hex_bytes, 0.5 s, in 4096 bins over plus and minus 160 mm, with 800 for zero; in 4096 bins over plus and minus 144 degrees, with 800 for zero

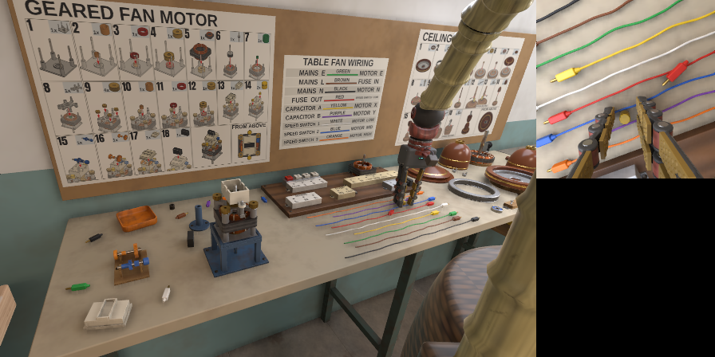R 463 434 851, 0 100 0, -100 0 -7, 30. Camera 459, 2 41 91, 100 -4 0

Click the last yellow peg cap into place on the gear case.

7F87FC80F800800800FFF
